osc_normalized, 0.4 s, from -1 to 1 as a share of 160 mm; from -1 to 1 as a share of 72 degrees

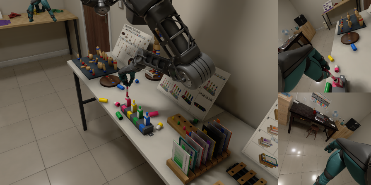R 511 -141 1303, 0 0 -100, 100 0 0, 96, tips 15 -12 123, 23 106 124, 6 106 125, -10 40 66. L 88 -27 989, 0 -8 -100, -89 45 -4, 0, tips 15 -36 124, 24 -52 126, 6 -44 123, -10 -43 56. Base. Camera 53 982 1585, -2 -84 -54, -100 2 1

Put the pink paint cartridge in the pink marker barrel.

[0.000, 0.000, 0.000, 0.000, 0.000, 0.000, -1.00, 0.000, 0.000, 0.000, 0.000, 0.000, 0.000, 0.000, 0.000, 0.000, 0.000, 0.000, 0.000, -0.002, -0.003, -0.047, 0.000, 0.000, 0.000, 1.00, -0.004, -0.019, -0.009, 0.000, 0.011, 0.001, -0.002, -0.003, 0.006, 0.000, 0.000, 0.000, 0.000, 0.000, 0.000]
